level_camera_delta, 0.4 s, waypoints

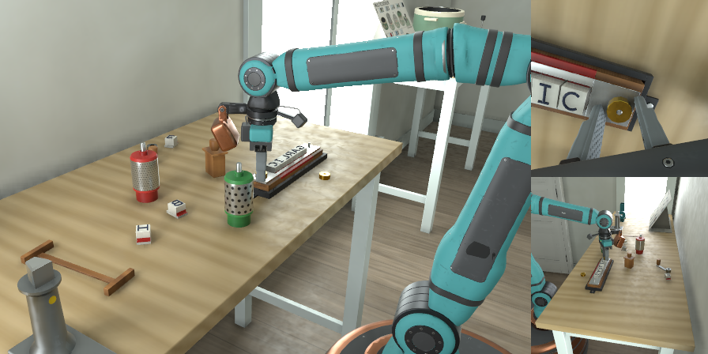R 0 473 1045, 0 100 0, -5 0 -100, 35. Camera 518, 1 42 91, 100 -2 0

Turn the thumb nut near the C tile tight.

R500500500499383500500
